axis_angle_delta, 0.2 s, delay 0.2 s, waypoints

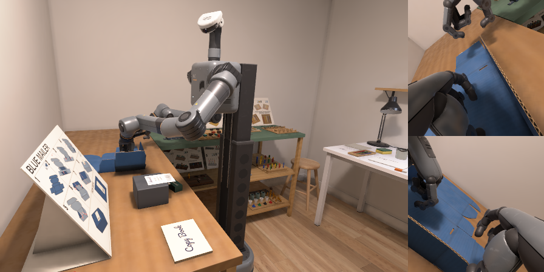R 410 -227 88, 26 -1 -97, 97 0 26, 28, tips 17 16 108, 27 77 109, 6 44 75, -13 40 66. L 479 -52 33, -1 1 -100, -13 99 1, 28, tips 17 -16 108, 27 -77 109, 6 -44 75, -13 -40 66. Base. Camera 551 1112 452, -37 -89 -25, -93 37 4

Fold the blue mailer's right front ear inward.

right position: 0.1 0.0 -0.1; rotation: -0.21 0.05 0.98 0.6; gripper: 2.8; thumb: 0.0 0.0 0.0; index: 0.0 0.0 0.0; middle: 0.0 0.0 0.0; ring: 0.0 0.0 0.0
left position: -0.2 0.0 -3.0; rotation: 0.21 -0.79 -0.58 0.9; gripper: 2.9; thumb: 0.0 0.0 0.0; index: 0.0 0.0 0.0; middle: 0.0 0.0 0.0; ring: 0.0 0.0 -0.1
base: 0.0 0.0 0.0
